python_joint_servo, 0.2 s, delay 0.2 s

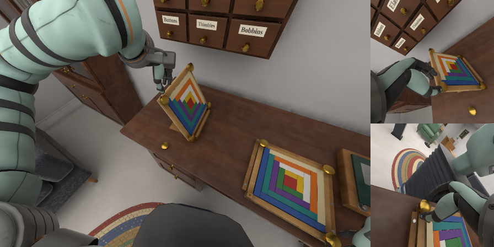R joints -25 72 22 128 150 -120 -66, 208 -381 46, -3 4 -100, -65 75 5, 41, tips 13 12 104, 20 66 105, 6 66 105. L joints 96 66 -46 129 121 -127 124, 465 130 302, 0 0 -100, -100 1 0, 26, tips 12 -20 104, 20 -59 105, 5 -59 105. Torso joints 169. Base. Head 11 41. Camera 196 6 516, 57 15 -81, 19 -98 -5
right.servo_j([-0.443, 1.264, 0.388, 2.234, 2.621, -2.099, -1.155])
right.gripper.move(0.041)
right.move_thumb(0.013, 0.012, 0.104)
right.move_index(0.020, 0.066, 0.105)
right.move_middle(0.006, 0.066, 0.105)
left.servo_j([1.676, 1.151, -0.794, 2.247, 2.112, -2.214, 2.167])
left.gripper.move(0.026)
left.move_thumb(0.012, -0.020, 0.104)
left.move_index(0.020, -0.059, 0.105)
left.move_middle(0.005, -0.059, 0.105)
torso.move(0.169)
base.move(0.000, 0.000, 0.000)
head.move(0.199, 0.722)

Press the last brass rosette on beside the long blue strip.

right.servo_j([-0.268, 1.368, 0.308, 2.284, 2.661, -2.004, -1.039])
right.move_thumb(0.013, 0.013, 0.104)
left.servo_j([1.419, 1.154, -0.568, 2.349, 2.039, -2.091, 1.799])
left.gripper.move(0.046)
left.move_thumb(0.012, -0.010, 0.104)
left.move_index(0.020, -0.069, 0.105)
left.move_middle(0.005, -0.069, 0.105)
torso.move(0.168)
